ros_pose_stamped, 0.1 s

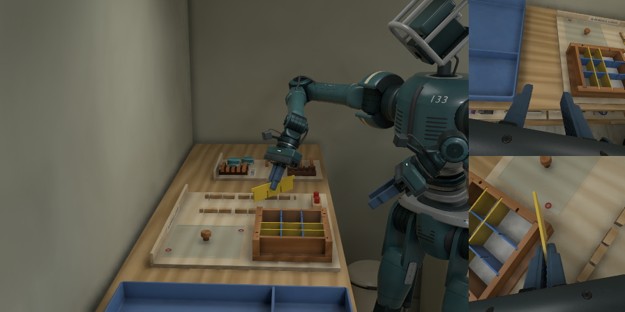R 420 -295 130, 54 13 -83, 16 -99 -5, 3. L 489 185 240, 51 -57 -65, -75 -66 0, 40. Base. Camera 1451 1065 702, -53 -80 -27, -83 55 -2
right_pose: {position: {x: 0.4203, y: -0.2947, z: 0.1299}, orientation: {x: -0.955, y: -0.067, z: -0.286, w: 0.047}}
right_gripper: {position: 0.0035}
left_pose: {position: {x: 0.4888, y: 0.1850, z: 0.2399}, orientation: {x: 0.828, y: -0.372, z: 0.383, w: 0.173}}
left_gripper: {position: 0.0404}
base: {forward: 0.0000, left: 0.0000, turn_left: 0.000}

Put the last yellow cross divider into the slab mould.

right_pose: {position: {x: 0.4299, y: -0.2737, z: 0.1319}, orientation: {x: -0.956, y: 0.016, z: -0.292, w: 0.020}}
right_gripper: {position: 0.0005}
left_pose: {position: {x: 0.4888, y: 0.1851, z: 0.2398}, orientation: {x: 0.827, y: -0.372, z: 0.383, w: 0.173}}
base: {forward: 0.0000, left: 0.0001, turn_left: 0.000}
